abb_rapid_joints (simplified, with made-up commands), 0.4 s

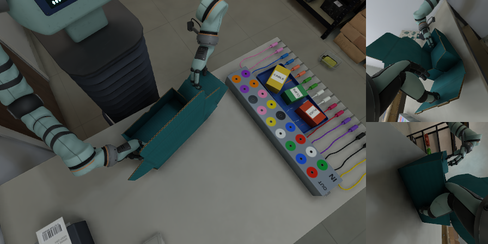R joints 13 16 -8 95 85 -80 -70, 458 -130 24, 50 20 -84, -7 98 19, 4, tips 12 30 104, 17 45 103, 3 47 103. L joints 17 46 -22 124 77 -76 -5, 404 170 119, 28 0 -96, -38 92 -11, 44, tips 13 -10 104, 18 -67 105, 4 -67 105. Torso joints 344. Base. Camera 638 -114 697, -26 22 -94, 66 75 0
T_ROB_R: MoveAbsJ [12.8,16.0,-7.7,95.1,85.5,-80.4,-70.0], v10, fine, tool0;
T_ROB_R: g_MoveTo 3.8;
T_ROB_R: Set_thumb [11.6,29.8,104.5];
T_ROB_R: Set_index [16.7,45.5,103.4];
T_ROB_R: Set_middle [3.3,47.0,103.4];
T_ROB_L: MoveAbsJ [16.6,46.1,-21.8,123.8,77.3,-75.9,-5.1], v10, fine, tool0;
T_ROB_L: g_MoveTo 44.2;
T_ROB_L: Set_thumb [12.8,-10.5,104.5];
T_ROB_L: Set_index [17.7,-67.2,104.9];
T_ROB_L: Set_middle [3.8,-67.4,105.0];
Set_torso [344.1];
Set_base [0.0,0.0,0.0];

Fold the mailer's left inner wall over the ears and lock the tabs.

T_ROB_R: MoveAbsJ [12.5,15.2,-7.5,93.5,85.6,-79.2,-73.5], v20, fine, tool0;
T_ROB_R: g_MoveTo 0.0;
T_ROB_R: Set_thumb [17.1,61.9,87.9];
T_ROB_R: Set_index [16.4,31.7,96.8];
T_ROB_R: Set_middle [3.7,40.9,100.4];
T_ROB_L: MoveAbsJ [7.2,51.6,-10.6,122.9,85.1,-70.8,-2.7], v200, fine, tool0;
T_ROB_L: g_MoveTo 44.0;
T_ROB_L: Set_thumb [12.9,-10.5,104.2];
T_ROB_L: Set_middle [3.7,-67.5,105.0];
